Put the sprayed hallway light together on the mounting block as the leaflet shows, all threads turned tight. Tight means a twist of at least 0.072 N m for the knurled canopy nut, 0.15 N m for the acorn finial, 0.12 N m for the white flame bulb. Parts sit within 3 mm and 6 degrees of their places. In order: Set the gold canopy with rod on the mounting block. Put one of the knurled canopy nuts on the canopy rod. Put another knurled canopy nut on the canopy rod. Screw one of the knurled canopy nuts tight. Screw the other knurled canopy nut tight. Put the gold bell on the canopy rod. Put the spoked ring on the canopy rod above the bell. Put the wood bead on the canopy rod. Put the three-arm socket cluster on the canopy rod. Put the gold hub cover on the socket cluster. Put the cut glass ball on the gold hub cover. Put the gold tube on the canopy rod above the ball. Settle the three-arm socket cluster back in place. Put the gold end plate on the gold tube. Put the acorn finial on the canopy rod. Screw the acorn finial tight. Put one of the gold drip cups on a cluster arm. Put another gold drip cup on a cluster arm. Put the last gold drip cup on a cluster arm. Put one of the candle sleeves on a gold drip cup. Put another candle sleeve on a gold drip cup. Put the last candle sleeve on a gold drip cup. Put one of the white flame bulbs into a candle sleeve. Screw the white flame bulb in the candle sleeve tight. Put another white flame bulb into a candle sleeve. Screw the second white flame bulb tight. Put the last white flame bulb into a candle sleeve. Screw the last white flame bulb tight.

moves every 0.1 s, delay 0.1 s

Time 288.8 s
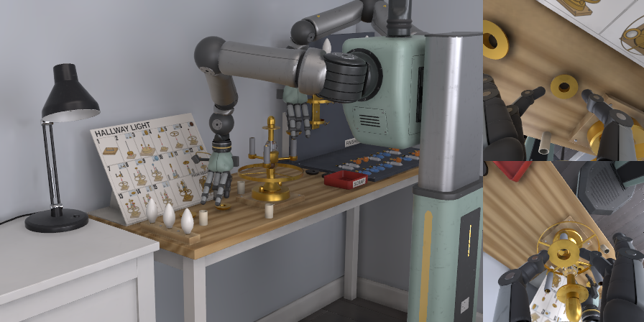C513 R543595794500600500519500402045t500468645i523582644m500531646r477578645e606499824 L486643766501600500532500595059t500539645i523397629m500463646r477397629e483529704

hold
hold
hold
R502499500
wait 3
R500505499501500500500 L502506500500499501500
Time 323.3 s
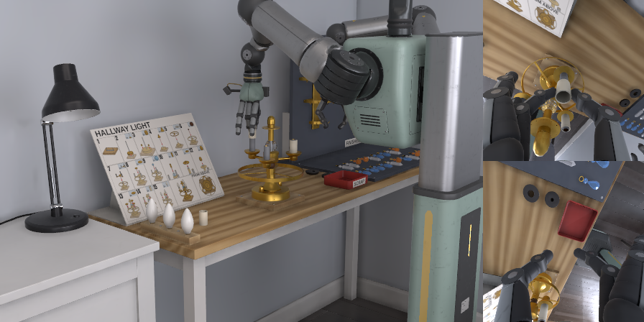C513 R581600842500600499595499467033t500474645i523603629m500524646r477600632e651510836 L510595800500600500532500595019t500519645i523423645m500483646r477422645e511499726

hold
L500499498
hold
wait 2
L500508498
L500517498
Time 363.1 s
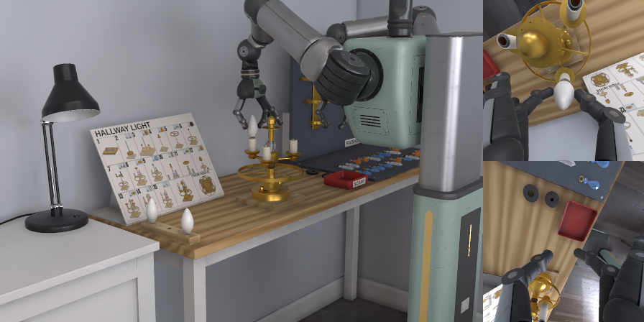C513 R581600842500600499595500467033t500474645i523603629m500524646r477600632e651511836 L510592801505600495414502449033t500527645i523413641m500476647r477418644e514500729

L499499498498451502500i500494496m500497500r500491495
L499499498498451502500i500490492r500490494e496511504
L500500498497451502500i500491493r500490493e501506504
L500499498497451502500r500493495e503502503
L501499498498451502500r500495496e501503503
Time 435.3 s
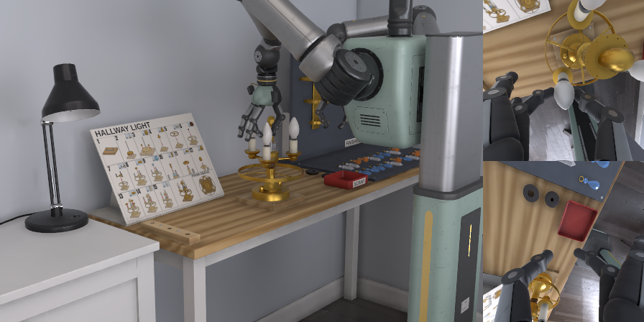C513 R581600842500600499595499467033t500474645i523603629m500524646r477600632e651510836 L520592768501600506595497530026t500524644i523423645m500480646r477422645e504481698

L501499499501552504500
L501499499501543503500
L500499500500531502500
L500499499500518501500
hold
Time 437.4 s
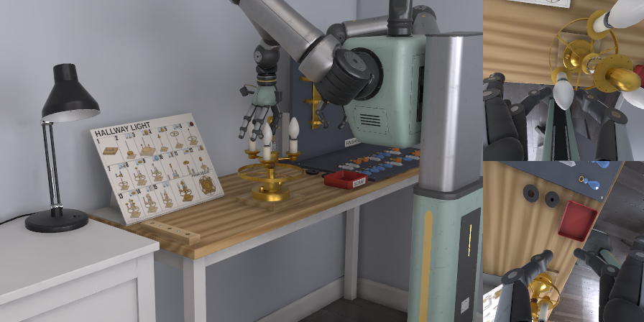C513 R581600842500600499595500467033t500474645i523603629m500524646r477600632e651510836 L520593768501600507558494581038t500529645i523405635m500473647r477406636e500485698

L501499498500451496500r500495496
L501499499500451496500i500497498
L501500499500451496500
L500500499499454497500e495508502
L500499498499471498500
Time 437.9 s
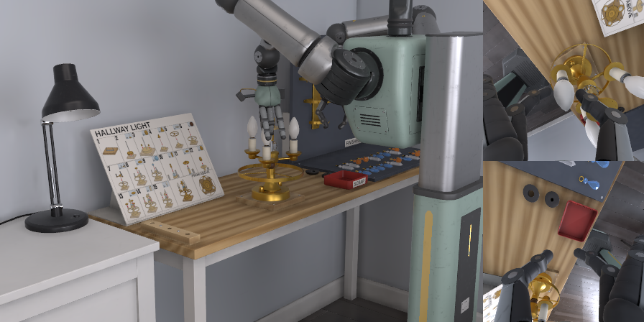C513 R581600842500600499595499467033t500474645i523603629m500524646r477600632e651510836 L520593768501600507463494593038t500529645i523397629m500473647r477397629e495491698

L500499499500489499500
L500499499
hold
L500499498t500499500m500502500
Lt500496500m500505500
L500499498500501500500m500505500
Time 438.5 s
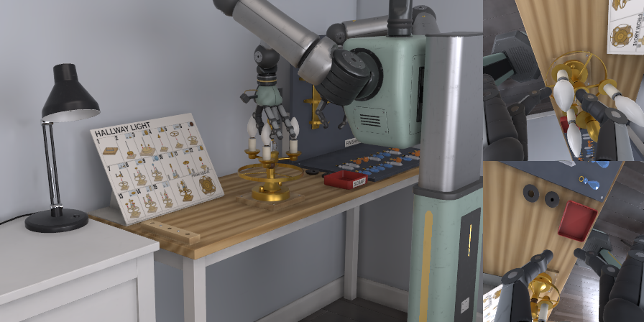C513 R581600842500600499595500467033t500474645i523603629m500524646r477600632e651510836 L520592768501600507447495585035t500528645i523397629m500475647r477397629e495491697

L500499499500502500500t500496500m500504500
L500499499500505501500t500496500
L500499498500512501500m500506498
L500500498501520501500t500495498i500503503m500511496r500503503
L500500498501528502500t500492497i500507506m500515495r500507506
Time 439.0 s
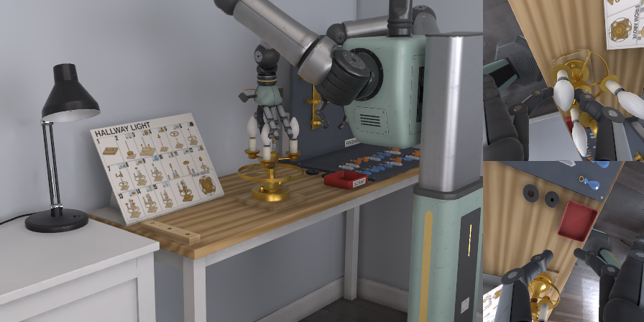C513 R581600842500600499595499467033t500474645i523603629m500524646r477600632e651510836 L520592768501600507463494593028t500524645i523398630m500479646r477398630e496491697

L500499499500533503500i500508506m500513496r500508506
L500499499500535503500t500491498i500507506m500514496r500507506e507492503
L500499499501536503500i500506505m500513496r500506505
L500499499501535503500i500507504r500507504
L500499499500535502500i500505503r500505503
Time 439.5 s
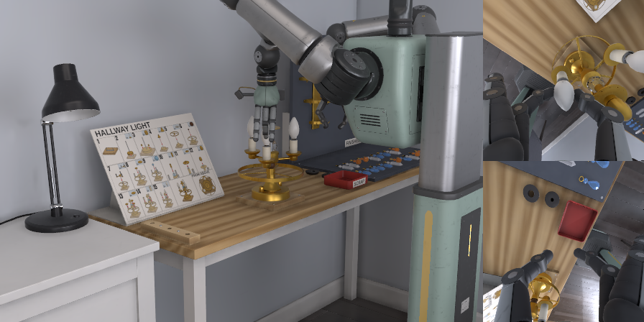C513 R581600842500600499595500467033t500474645i523603629m500524646r477600632e651510836 L520593768501600507526493596026t500523645i523409639m500480646r477409639e499487698

L500499499500536502500e507493502
L500499499501536503500
L500499499501537503500
L501499498500485498500
hold
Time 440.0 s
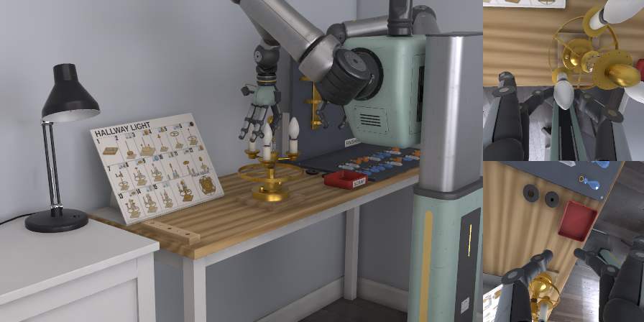C513 R581600842500600499595500467033t500474645i523603629m500524646r477600632e651510836 L520592768501600506560494580026t500523645i523416643m500479646r477416643e500485698

L500500499500488499500
hold
hold
Lt500489496m500519493
Lt500488496m500520493
L500500499501501500500
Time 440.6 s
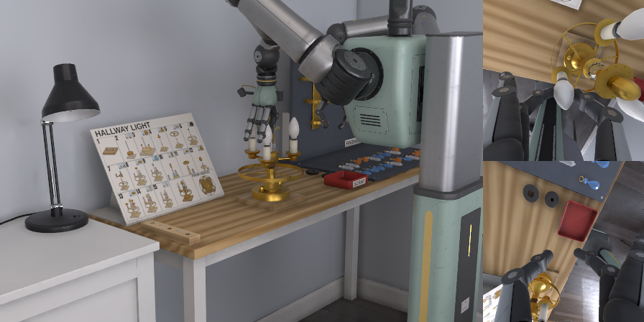C513 R581600842500600499595500467033t500474645i523603629m500524646r477600632e651510836 L520592768501600506552494585026t500523644i523416643m500480646r477416643e500486698

L500500499501503500500i500495497
L500500499500509501500
L500500499500516501500
L500500499500519501500e505495501
L500500499501520501500
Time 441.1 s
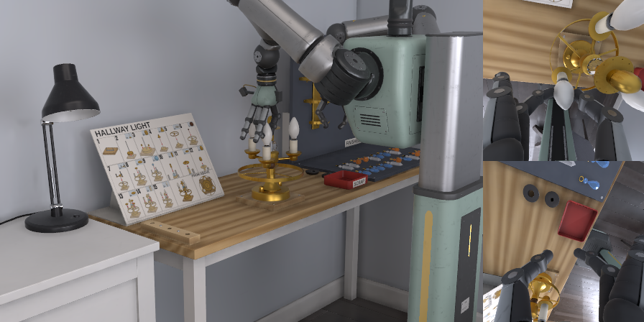C513 R581600842500600499595499467033t500474645i523603629m500524646r477600632e651510836 L520593768501600506568494573026t500523644i523412640m500480646r477416643e501485698

L500500499501521502500
L500500498500519502500
L501500498500513501500
hold
hold
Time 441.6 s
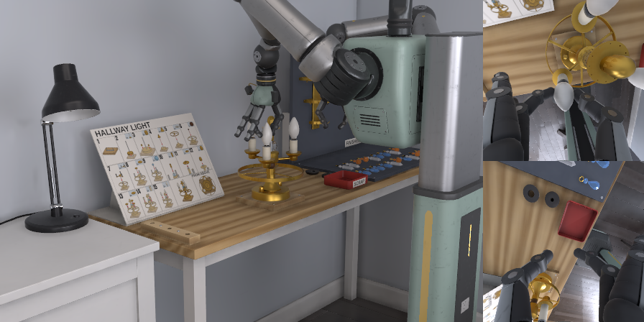C513 R580600842500600499595499467033t500474645i523603629m500524646r477600632e651510836 L520592769501600507584496553026t500523645i523411640m500479646r477416643e502483698

hold
L502500497500505500500
L502500497500510500500
L502500496500512501500
L502500496500511501500
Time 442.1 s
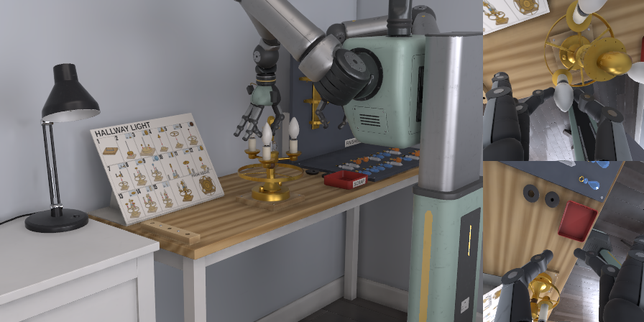C513 R581600842500600499595499467033t500474645i523603629m500524646r477600632e651510836 L520592769501600507589496545026t500523645i523411640m500480646r477416643e503483698

L502500495500507500500
hold
hold
L502500495499501500500t500491497m500514495r500496498
L502499495t500497499m500505499r500499499
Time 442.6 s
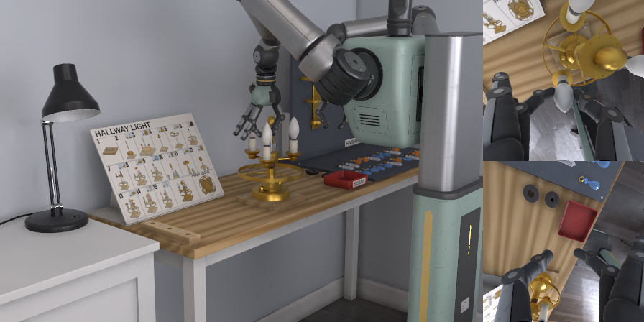C513 R581600842500600499595499467033t500474645i523603629m500524646r477600632e651510836 L520592769501600507592496538025t500523645i523411640m500480646r477416643e503482698

Lt500501500m500499500r500501500
Lr500501501
Lt500501500
L500497497m500500499
L500488498t500503500i500497498m500497500r500498499
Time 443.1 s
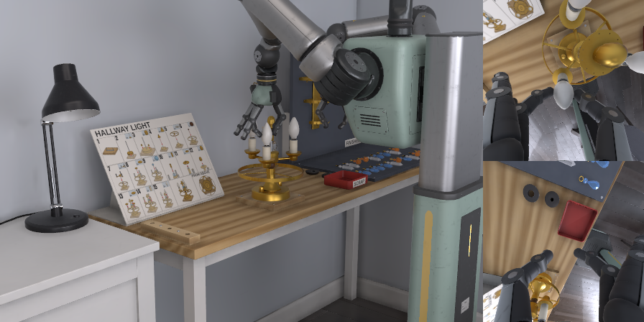C513 R581599842500600499595500467033t500474645i523603629m500524646r477600632e651510836 L520592768501600507593497538030t500526645i523411640m500477647r477416643e503482698

L500476498t500507500i500494496m500492500r500492495
L500465498i500491493m500493500r500488491
L498460496t500503500i500492493m500496500r500491494
L485468484499500500500i500493494r500489491e506486477
L469483471i500493494r500491493e496494471
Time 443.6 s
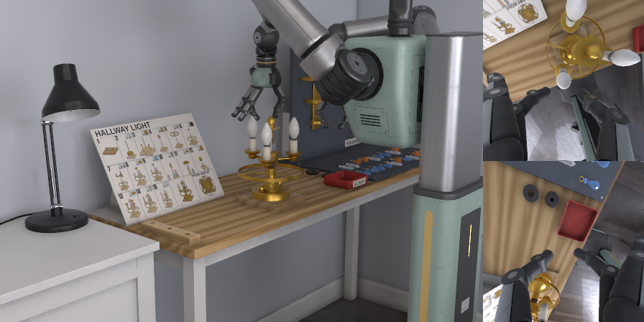C513 R581600842500600499595500467033t500474645i523603629m500524646r477600632e651510836 L517576766501600506593497538043t500531645i523405636m500471647r477405636e507475689

L459503462498500500500e479510469
L455518459498500500500i500494495r500496497e466527471
L457532461497500501500i500495495e461538477
L461540464497500501500e463544481
L468541470497500501500i500496496e473537486
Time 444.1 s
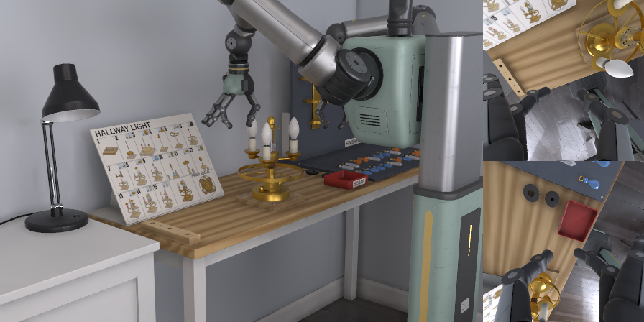C513 R580600842500600499595499467033t500474645i523603629m500524646r477600632e651510836 L495587746501600502593498537043t500531645i523401632m500471647r477399631e490489673

L475536475i500498498r500498498e483526490
L482527482499500501500e487521493
L488518487499500501500e489519496
L494509493i500498498e493514499
Li500495496e498505502
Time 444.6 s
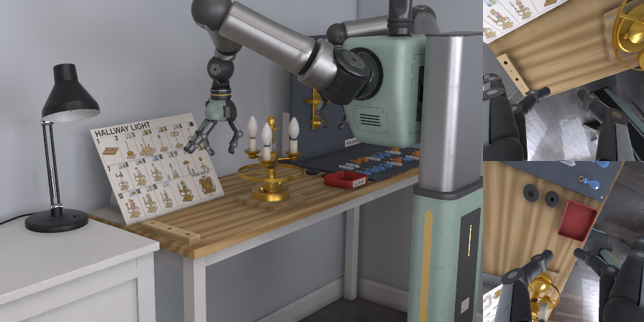C513 R580600842500600499595500467033t500474645i523603629m500524646r477600632e651510836 L486600738500600500593500537043t500531645i523403634m500471647r477399631e483501668

hold
Li500494494
Li500497497
Li500497497
hold
L501500500
